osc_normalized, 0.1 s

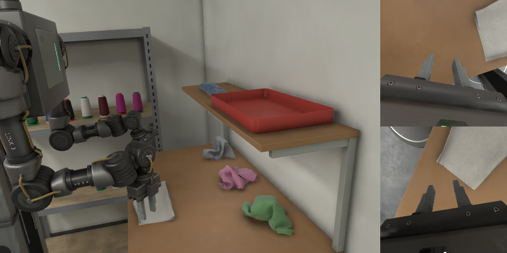R 365 -164 64, 0 0 -100, 71 71 0, 39. L 400 226 78, 21 0 -98, -63 -76 -14, 39. Base. Camera 358 -959 592, 20 93 -30, 97 -23 -7

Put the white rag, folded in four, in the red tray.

[0.015, 0.012, -0.004, 0.005, 0.001, 0.097, 0.28, 0.033, 0.035, 0.008, -0.016, -0.033, 0.055, 0.29, 0.000, 0.000, 0.000]
